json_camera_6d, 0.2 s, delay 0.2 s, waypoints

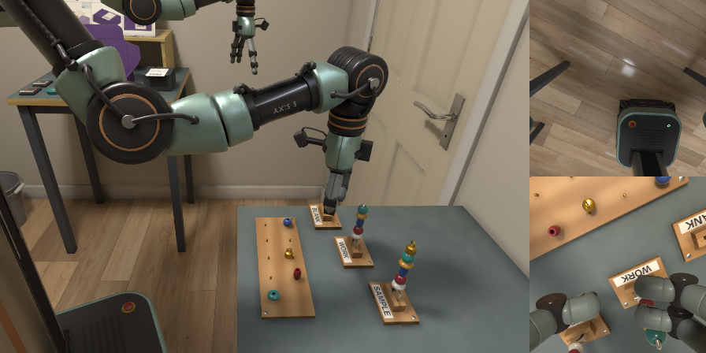R 123 50 636, -4 85 52, 33 -48 81, 22, tips 0 -20 129, 12 19 131, -12 19 131. L -66 -372 1161, -5 85 52, 46 48 -74, 126, tips 0 75 145, 12 -74 147, -12 -74 147. Base. Camera 502, 4 -85 -52
{"right": {"position": [0.123, 0.050, 0.636], "rotation": [-0.945, -0.203, 0.257, 0.325, -0.484, 0.813], "gripper": 0.022, "thumb": [0.000, -0.020, 0.129], "index": [0.012, 0.019, 0.131], "middle": [-0.012, 0.019, 0.131]}, "left": {"position": [-0.066, -0.372, 1.161], "rotation": [0.885, -0.208, 0.417, 0.463, 0.483, -0.743], "gripper": 0.126, "thumb": [0.000, 0.075, 0.145], "index": [0.012, -0.074, 0.147], "middle": [-0.012, -0.074, 0.147]}, "base": [0.000, 0.000, 0.000]}

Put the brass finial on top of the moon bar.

{"right": {"position": [0.058, 0.111, 0.660], "rotation": [-0.985, -0.127, 0.121, 0.169, -0.511, 0.843], "gripper": 0.022, "thumb": [0.000, -0.020, 0.129], "index": [0.012, 0.019, 0.131], "middle": [-0.012, 0.019, 0.131]}, "left": {"position": [-0.066, -0.372, 1.162], "rotation": [0.885, -0.209, 0.416, 0.463, 0.483, -0.743], "gripper": 0.126, "thumb": [0.000, 0.075, 0.145], "index": [0.012, -0.074, 0.147], "middle": [-0.012, -0.074, 0.147]}, "base": [0.000, 0.001, 0.000]}
